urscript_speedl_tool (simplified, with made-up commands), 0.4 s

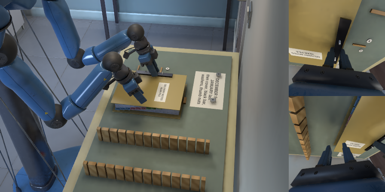R -74 1056 1140, 41 91 12, -28 0 96, 36. L -16 1128 1381, 33 94 -7, 21 0 98, 20. Base. Camera 1214, -4 68 73, 100 6 0

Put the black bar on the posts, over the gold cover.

right: speedl(in_tool([0.000, 0.000, 0.000, 0.00, 0.00, 0.00]), a=5)
right: rq_move(157)
left: speedl(in_tool([0.000, 0.000, 0.000, 0.00, 0.00, 0.00]), a=5)
left: rq_move(160)
set_base([0.000, 0.000, 0.000])
